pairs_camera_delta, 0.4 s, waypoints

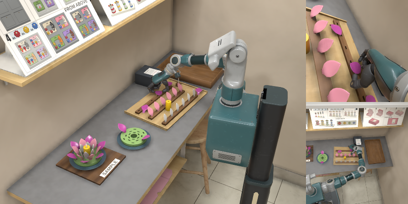R 32 -52 2057, -2 80 60, -99 5 -10, 29, tips 16 17 107, 16 77 108, 6 44 74, -10 40 66, -21 39 60. Base. Camera 1125, 0 -83 -56

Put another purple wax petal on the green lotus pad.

position x=+0 y=+1 z=+1 grip=-7 thumb thumb_x=+0 thumb_y=+5 thumb_z=+0 index index_x=+0 index_y=-5 index_z=+0 middle middle_x=+0 middle_y=+0 middle_z=+0 ring ring_x=+0 ring_y=+0 ring_z=+0 little little_x=+0 little_y=+0 little_z=+0 | base forward=+0 left=+0 turn_left=+0.0
